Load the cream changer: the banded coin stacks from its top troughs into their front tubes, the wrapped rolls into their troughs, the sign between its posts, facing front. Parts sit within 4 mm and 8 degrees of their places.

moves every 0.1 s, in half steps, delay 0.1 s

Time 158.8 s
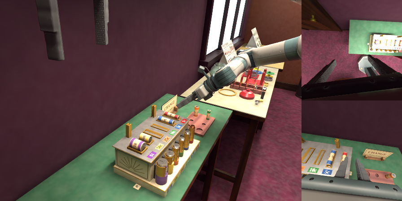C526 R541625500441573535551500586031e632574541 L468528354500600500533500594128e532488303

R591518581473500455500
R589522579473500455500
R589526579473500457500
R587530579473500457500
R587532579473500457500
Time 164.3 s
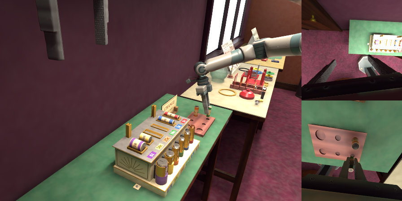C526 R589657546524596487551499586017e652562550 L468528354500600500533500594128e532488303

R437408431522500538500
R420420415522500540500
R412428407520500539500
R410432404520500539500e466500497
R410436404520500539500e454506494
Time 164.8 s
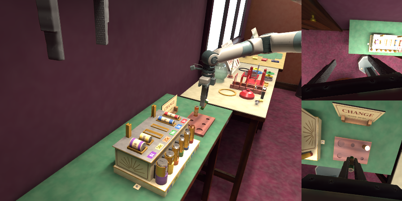C526 R575640532497600503551499586017e658555552 L468528354500600500533500594128e532488303

R411438403522500540500e442512491
R409442402522500540500
R407448400524500540500
R404456399524500542500
R402464396524500542500
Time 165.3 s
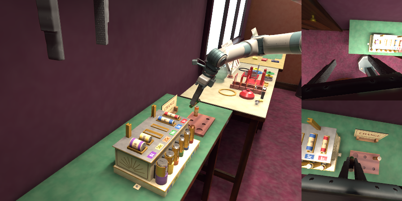C526 R557629512471594519551499586017e647558550 L468528354500600500533500594128e532488303

R402470396523500544500
R402478396525500544500
R404486397525500544500
R404494395525498544500
R404500397525500544500
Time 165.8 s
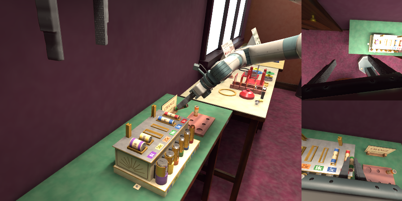C526 R536624492445577533551500586017e626571540 L468528354500600500533500594128e532488303

R405506399525500544500
R409510402525500544500
R417516410525500542500
R431524423526498541500
R454530447521498535500
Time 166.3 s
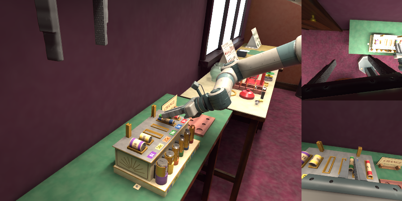C526 R517627472426550545552500586017e607586520 L468528353500600500533500594128e532488303

R475532472517498526500
R492524490511498517500
hold
hold
hold
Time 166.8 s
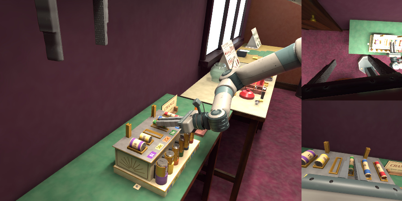C526 R512632467419534548551500586017e603594510 L468528353500600500533500594128e532488303

hold
hold
hold
R503496505
hold
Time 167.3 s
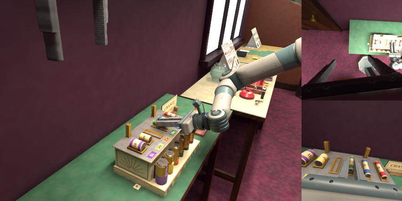C526 R512632467419534548551500586017e604594510 L468528353500600500533500594128e532488303

R503496505
hold
hold
hold
hold
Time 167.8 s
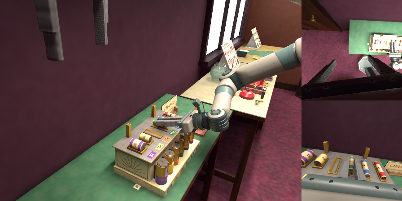C526 R512632467419534548551500586017e604594510 L468528353500600500533500594128e532488303

hold
R502506500
R502512500
R502518500
R502516500500502500510
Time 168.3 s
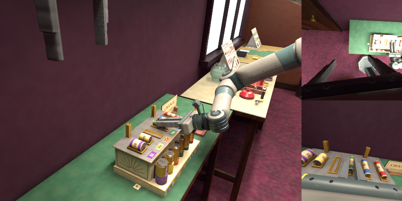C526 R512633467419534548551500586017e604594510 L468528353500600500533500594128e532488303

hold
hold
hold
R504500501
hold
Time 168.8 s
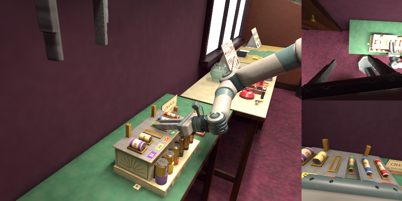C526 R512635467419534549552499586027e604596509 L468528353500600500533500594128e532488303

hold
hold
hold
hold
R502498500
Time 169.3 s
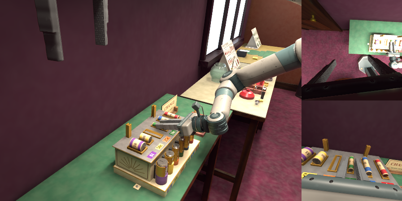C526 R512635467419534549551500586027e604596509 L468528353500600500533500594128e532488303

hold
R506480501495498495500
R511452505491498486500
R525438526485500476500
R545444557479500467500e521434572
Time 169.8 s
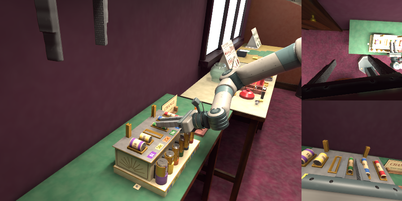C526 R513631468421539547551500586027e604594511 L468528353500600500533500594128e532488303

R563464584476500460500e547426594
R573476604475500458500e569418607
R580486612475500458500
R581490616473500457500
R581496616473500455500
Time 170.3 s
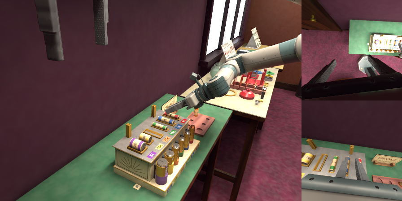C526 R526625486436566539551500586027e614580529 L468528353500600500533500594128e532488303

R581502614473500455511
R580508612473500455500
R580514610473500455500
R578518609473500457500
R578522609473502457500
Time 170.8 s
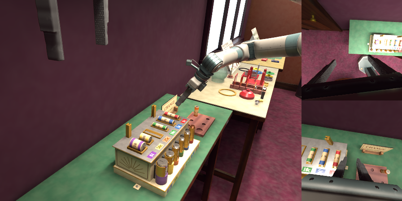C526 R541627509460588524551499586038e633564545 L468528353500600500533500594128e532488303

R579526607473502457500
R577530607473500455500
R577536605473500455500
R577538605475500456500
R578540603475500458500
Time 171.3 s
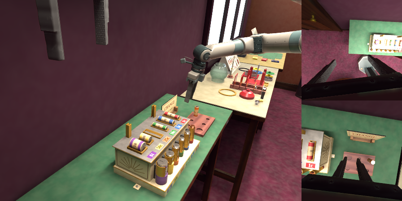C526 R556633532490599506551500586038e645556550 L468528354500600500533500594128e532488303

R578542603475500458500
R573550598475500458500
R566560590475500458500
R552566569480500463500
R535564545486500472500
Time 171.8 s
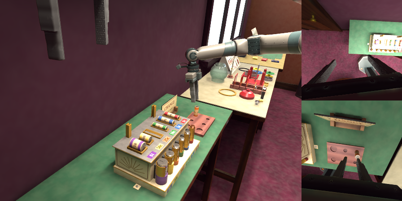C526 R571644552519597488551501586038e641557549 L468528354500600500533500594128e532488303

R520548521494500482500
R511526506498498491500
R506510501
hold
hold
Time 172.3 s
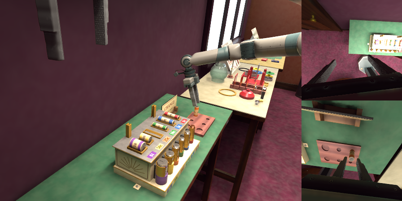C526 R574652557529594483551500586038e633563545 L468528354500600500533500594128e532488303

hold
hold
hold
R499496496
R499496494
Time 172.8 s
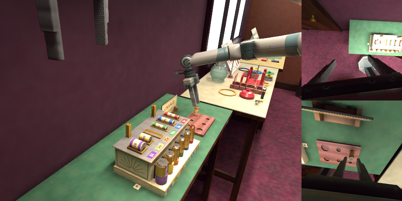C526 R574652557529594483551500586038e633563545 L468528354500600500533500594128e532488303

hold
hold
hold
hold
R500516498
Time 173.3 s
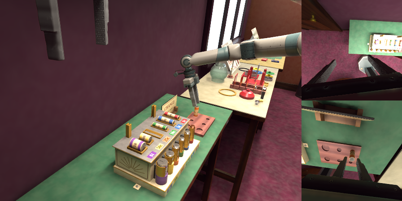C526 R574652556529594483551500586038e633563545 L468528354500600500533500594128e532488303

R502536498
R502554498
R502560498e473526482
R502556498
R500546498
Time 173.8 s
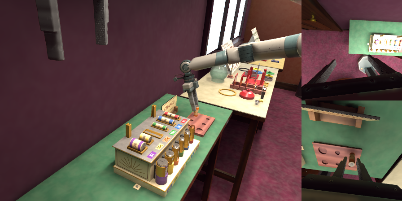C526 R574660556529594483551500586038e631566543 L468528354500600500533500594128e532488303

R502530498
hold
hold
R502500498500500500476
R500498498
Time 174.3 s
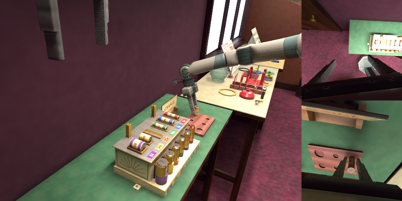C526 R574666556529594483551500586038e629569542 L468528354500600500533500594128e532488303

hold
hold
hold
hold
hold
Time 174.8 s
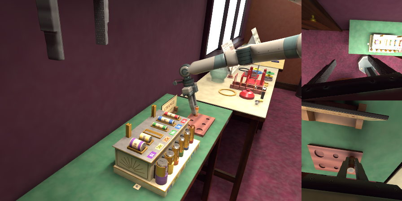C526 R574666556530594483551500586024e628569541 L468528354500600500533500594128e532488303

hold
R501470496503500505500
R501440496506500510500
R493406486510502519500
R484390470514502528500
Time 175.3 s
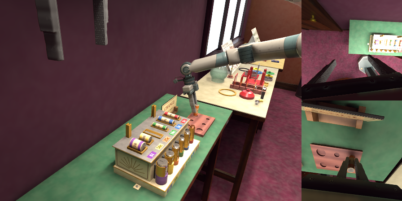C526 R573661556527595485551499586024e631567543 L468528354500600500533500594128e532488303

R465392443519500533500
R450404419519500535500
R438418402519500533500
R431428395517500533500e501482504
R430432390517500533500e485484501
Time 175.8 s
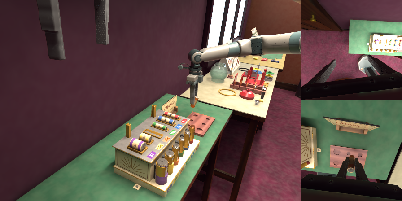C526 R565642543504600498551499586024e645558550 L469528354500600500533500594128e532488303

R430434390517500533500e476492497
R430438388519500535500
R429444386519500535500
R427450386520500537500
R425458385520500537500
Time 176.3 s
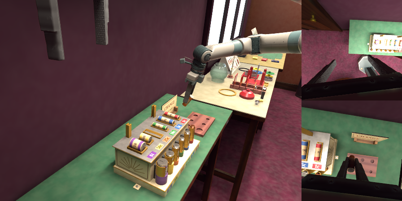C526 R550630521481597512551499586024e641556549 L468528354500600500533500594128e532488303

R421464382520500537500
R422470380520500537500
R422476380522500540500
R424484381522500540500
R424490379522498540500
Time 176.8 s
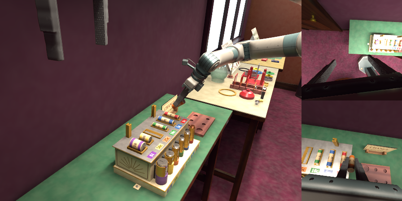C526 R534624498457586527552499586024e625564542 L468528354500600500533500594128e532488303

R422494378522498540500
R422498380524500540500
R421502382524500540500
R424504381524500542500
R425506383524498542500
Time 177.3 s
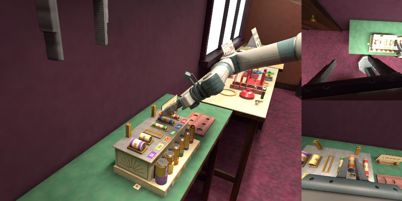C526 R517625474436566539552499586024e604577524 L468528353500600500533500594128e532488303

R431514393524498542500
R443522407524500540500
R461528436521500535500
R481528465517498526500
R494520489509498516500
